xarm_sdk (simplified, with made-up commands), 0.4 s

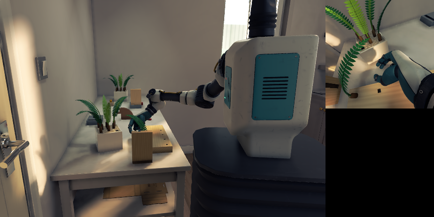R 455 -505 832, 2 74 -68, 97 -18 -18, 25, tips 15 27 124, 23 67 125, 7 67 125, -10 40 66, -22 39 60. Base. Camera 202 618 1269, 9 -96 -26, -100 -10 1
arm.set_servo_cartesian([454.6, -504.7, 831.7, -165.5, -45.6, 68.8])
arm.set_gripper_position(224)
arm.move_thumb(15.0, 26.8, 124.1)
arm.move_index(23.4, 67.3, 125.4)
arm.move_middle(6.6, 66.7, 125.1)
arm.move_ring(-10.1, 39.8, 65.7)
arm.move_little(-21.8, 38.7, 59.6)
base.move(0.0, 0.0, 0.0)

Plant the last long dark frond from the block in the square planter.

arm.set_servo_cartesian([411.5, -485.5, 843.1, -169.6, -49.6, 88.5])
arm.set_gripper_position(227)
arm.move_thumb(15.1, 26.7, 124.1)
arm.move_little(-21.5, 38.6, 59.7)
base.move(-0.1, -0.1, 0.0)
